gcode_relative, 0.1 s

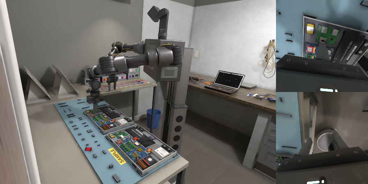R 389 -341 97, 0 0 -100, -68 -73 0, 70. L 533 21 46, 1 0 -100, -91 -42 0, 0. Base. Camera 475 1141 570, -21 -92 -32, -98 21 5

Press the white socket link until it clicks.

T2 G91 G1 X0.0 Y0.0 Z-4.2
